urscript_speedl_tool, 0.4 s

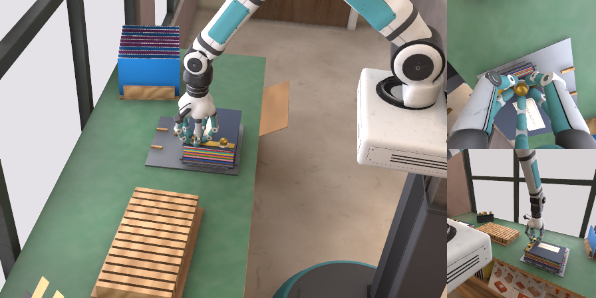R -23 980 1318, 0 100 -1, -14 0 99, 31, tips 0 -24 147, 22 -7 146, 14 19 146, -13 19 146, -22 -8 147. Base. Camera 1076, 4 61 79, 100 -6 0

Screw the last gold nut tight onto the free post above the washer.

speedl(in_tool([0.000, 0.000, 0.000, -0.01, -0.01, 0.02]), a=5)
rq_move(209)
set_thumb([0.000, 0.006, 0.000])
set_index([-0.004, 0.001, -0.001])
set_middle([-0.002, -0.003, 0.000])
set_ring([0.002, -0.007, 0.000])
set_little([0.007, 0.003, -0.001])
set_base([0.000, 0.000, 0.000])
